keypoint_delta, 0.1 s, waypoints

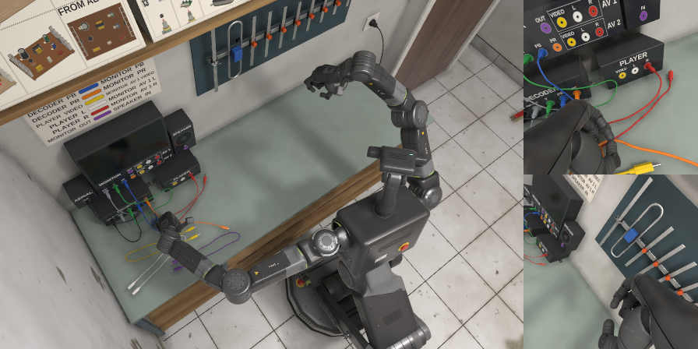R 258 1077 849, 0 100 0, -83 0 55, 8, tips 18 31 106, 18 64 108, 7 43 74, -10 40 66, -22 39 60. L -247 1567 548, 27 94 22, 61 1 -79, 0, tips 18 -38 106, 19 -50 108, 6 -45 63, -10 -43 56, -22 -42 51. Base. Camera 1604, 6 89 45, 100 -6 0

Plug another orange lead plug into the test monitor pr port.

R499500500505500497498500503t500500500i500500500m500500499r500500500l500500500 L500500500503500497497500504t500494497i501506496m500500500r500500499l500500500 B500500500
